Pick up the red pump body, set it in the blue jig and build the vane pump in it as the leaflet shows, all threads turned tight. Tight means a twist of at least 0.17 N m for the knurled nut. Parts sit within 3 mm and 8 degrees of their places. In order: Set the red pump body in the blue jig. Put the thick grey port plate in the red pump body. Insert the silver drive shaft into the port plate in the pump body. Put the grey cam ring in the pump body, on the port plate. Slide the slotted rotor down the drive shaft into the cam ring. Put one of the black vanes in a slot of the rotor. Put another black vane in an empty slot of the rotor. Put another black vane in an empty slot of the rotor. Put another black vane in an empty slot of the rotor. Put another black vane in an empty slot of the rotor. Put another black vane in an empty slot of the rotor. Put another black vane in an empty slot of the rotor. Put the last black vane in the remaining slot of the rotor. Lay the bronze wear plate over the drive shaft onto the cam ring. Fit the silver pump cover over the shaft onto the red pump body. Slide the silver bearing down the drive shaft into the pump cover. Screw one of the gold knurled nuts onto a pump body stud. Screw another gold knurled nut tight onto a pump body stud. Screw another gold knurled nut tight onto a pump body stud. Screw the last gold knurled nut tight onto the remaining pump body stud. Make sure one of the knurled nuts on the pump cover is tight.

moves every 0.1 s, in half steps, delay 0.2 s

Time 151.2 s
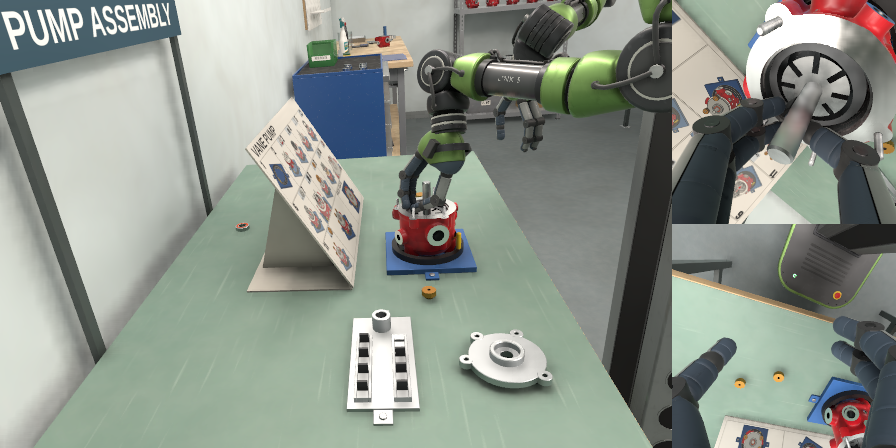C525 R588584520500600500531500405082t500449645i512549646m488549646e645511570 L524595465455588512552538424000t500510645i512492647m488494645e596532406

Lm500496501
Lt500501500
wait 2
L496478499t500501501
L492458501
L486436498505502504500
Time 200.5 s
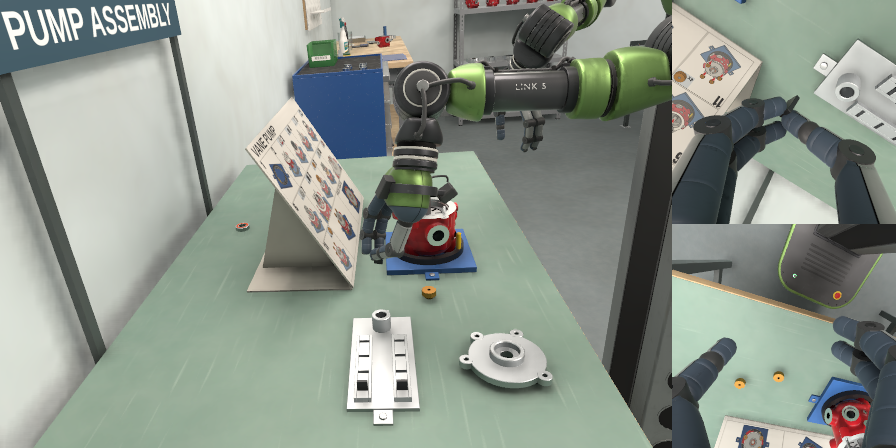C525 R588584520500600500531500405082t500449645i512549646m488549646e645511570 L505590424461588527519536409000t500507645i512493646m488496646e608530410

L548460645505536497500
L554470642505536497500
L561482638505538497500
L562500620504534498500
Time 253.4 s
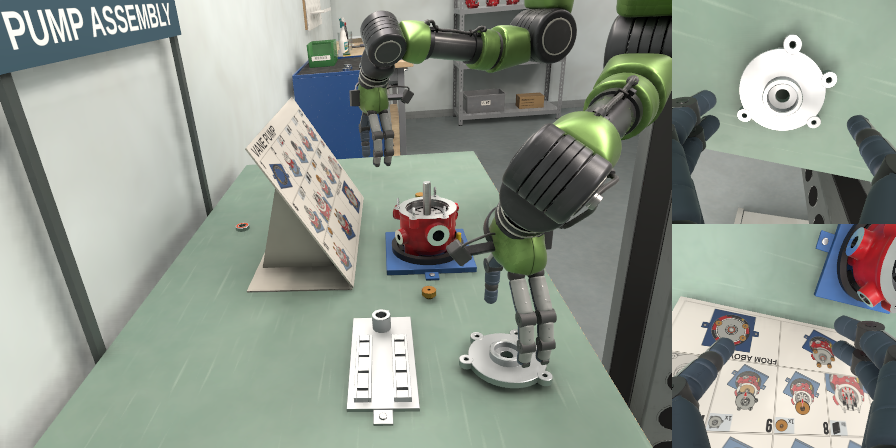C525 R508583510498600491530492405077t500453646i512547647m488546646e598532520 L544604383500600501489499599112t500565645i512436646m488436647e602530428

R462546663510466498500
R460548662510466498500
R453554658508468499500
R444558650507470501500
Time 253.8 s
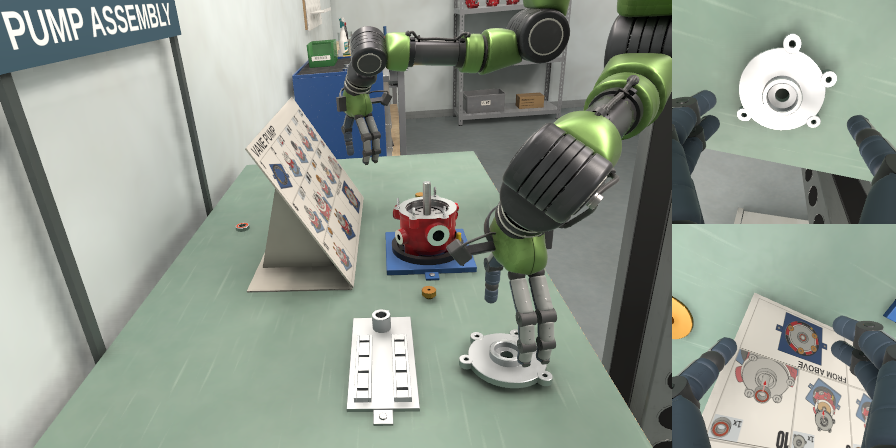C525 R501590538501600495547495412082t500450646i512549647m488549646e594531523 L544604383500600501489499599112t500565645i512436646m488436647e602530428

R433564632506476502500
R425564610505482504500
R432552584
R448536563503496505500
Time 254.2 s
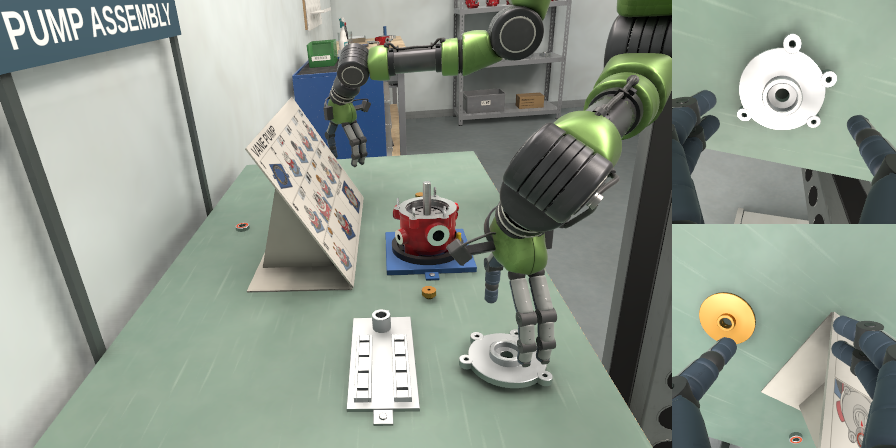C525 R489602564502600499562498421082t500449646i512549647m488549646e581528530 L544604383500600501489499599112t500565645i512436646m488436647e602530428

R470520538
hold
hold
hold
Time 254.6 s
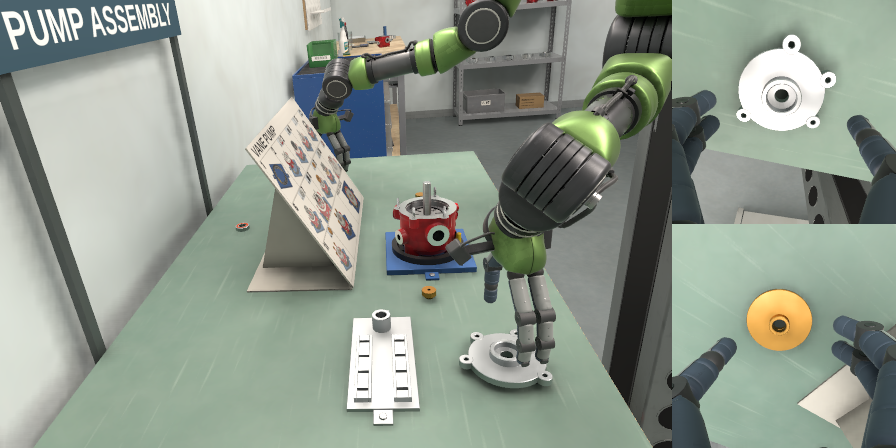C525 R482607572500600500563500422082t500449646i512549647m488549646e572524534 L543604383500600501489499599112t500565645i512436646m488436647e602530428

hold
hold
hold
hold
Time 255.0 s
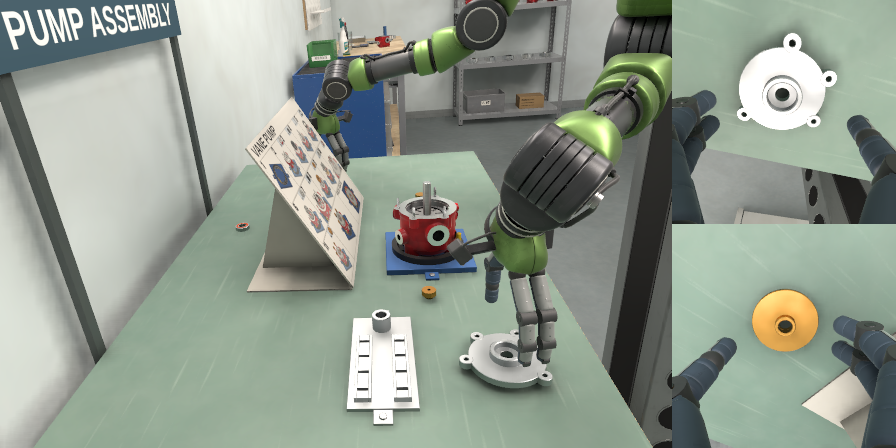C525 R482607572500600500563500422082t500449646i512549647m488549646e572524534 L544604383500600501489499599112t500565645i512436646m488436647e602530428

R501498498
R500498497
hold
hold
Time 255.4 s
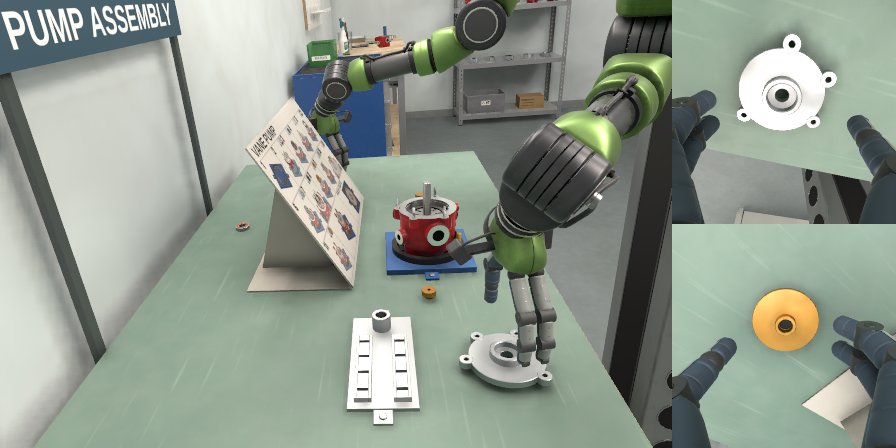C525 R482607572500600500563500422082t500449646i512549647m488549646e572524534 L544604383500600501489499599112t500565645i512436646m488436647e602530428

hold
R503512500500498500500
R503528500500496500500
R503540500500494500500
R501544498
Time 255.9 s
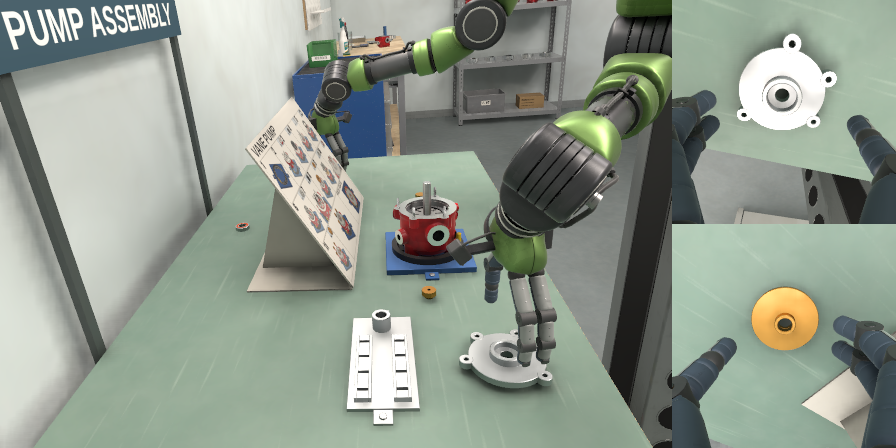C525 R482608572500600500564500423082t500449646i512549647m488549646e571524534 L544604383500600501489499599112t500565645i512436646m488436647e602530428

R501540498500496500500
R503532497
hold
hold
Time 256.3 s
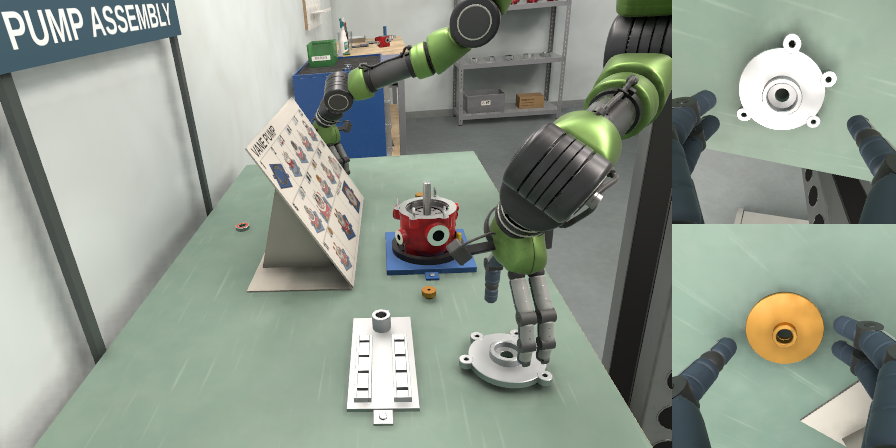C525 R482615572500600500566500424082t500449646i512549647m488549646e568522535 L544604383500600501489499599112t500565645i512436646m488436647e602530428

hold
R503500500t500503500i500496500m500496500
Rt500504500m500495500
Ri500495500m500495500
Rt500504500i500495500m500495500
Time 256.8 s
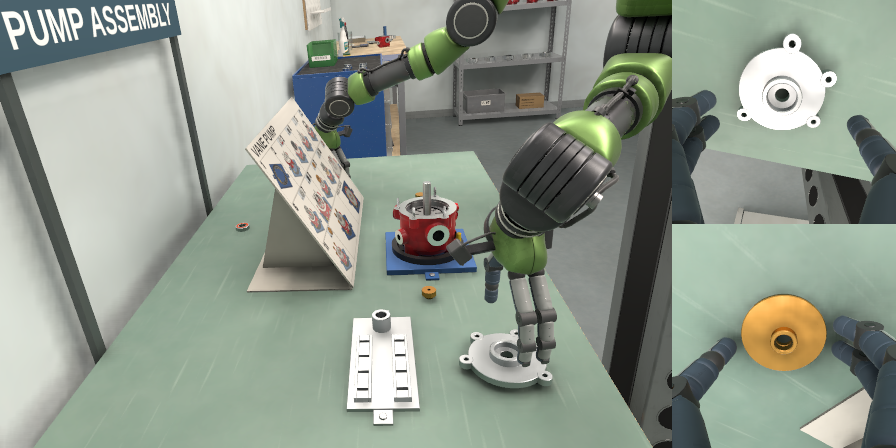C525 R482617572500600500566500425079t500451646i512548647m488547646e567522535 L544604383500600501489499599112t500565645i512436646m488436647e602530428

Rt500504500i500495500m500495500
Rt500504500i500495500m500495500
Rt500504500i500495500m500495500
Rt500505500i500495500m500495500
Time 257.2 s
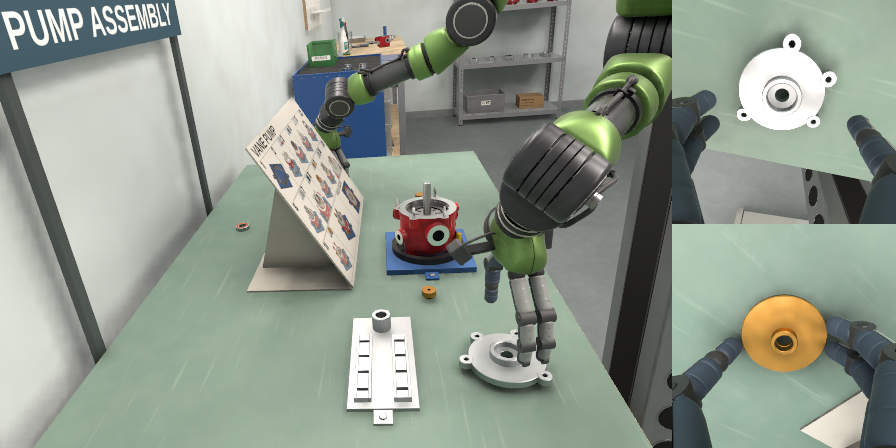C525 R482617572500600500566500425068t500456646i512541647m488541646e567522535 L544604383500600501489499599112t500565645i512436646m488436647e602530428

Ri500495500m500495500
Rt500505500i500495500m500495500
Rt500505500i500495500m500499500
Rt500505500i500495500
